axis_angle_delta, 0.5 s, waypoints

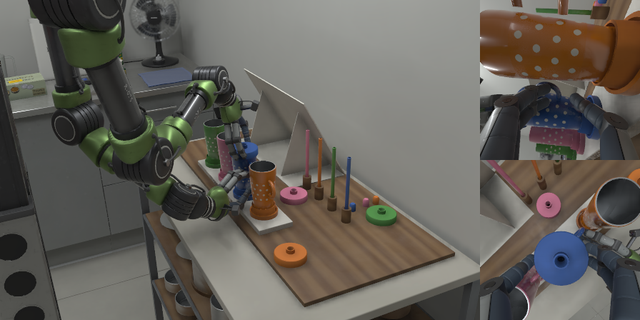R 507 116 1079, 21 -17 -96, -62 -78 0, 73, tips 0 -45 145, 12 45 146, -12 47 147. L 490 57 996, 93 33 14, 13 5 -99, 29, tips 0 24 146, 12 -23 147, -12 -23 147. Base. Camera -38 -1155 1698, 35 83 -43, 91 -40 -4

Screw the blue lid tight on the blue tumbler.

right position: 0.0 0.0 0.1; rotation: 0.00 0.00 1.00 11.4; gripper: 8.6; thumb: 0.0 -0.8 0.0; index: 0.0 0.7 0.0; middle: 0.0 0.7 0.0
left position: 0.0 0.0 0.0; gripper: 3.0; thumb: 0.0 0.0 0.0; index: 0.0 0.0 -0.1; middle: 0.0 0.0 0.0
base: 0.0 0.0 0.0
